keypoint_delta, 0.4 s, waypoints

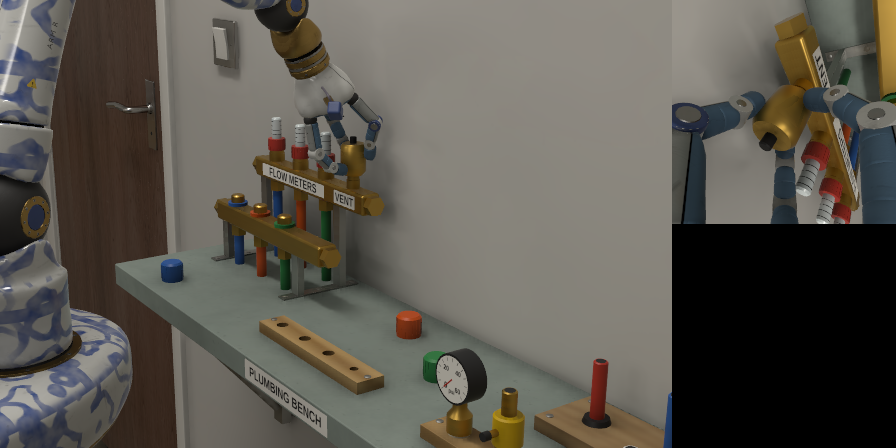R 23 325 1485, 39 89 26, -89 28 36, 36, tips 0 -26 146, 25 12 146, -21 13 147. Base. Camera 541, 0 28 96, 100 0 0

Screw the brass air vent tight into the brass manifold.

R501500500464520483532481516t500510497i484496495m514489492 B500500500
